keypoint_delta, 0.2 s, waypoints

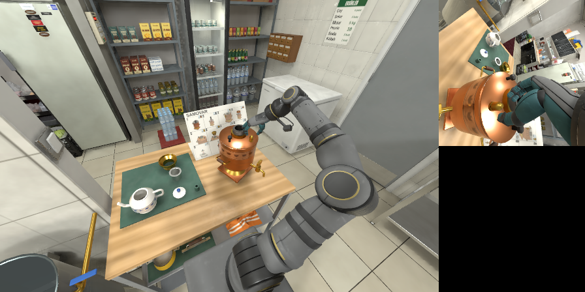R 146 387 531, 2 95 32, -100 -1 8, 36, tips 13 15 105, 18 63 106, 4 64 106. Base. Camera 1559, 0 66 75, 100 0 0

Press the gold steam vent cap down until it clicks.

R499499498498499505507500504t500501500i500500500m500500500 B500500500
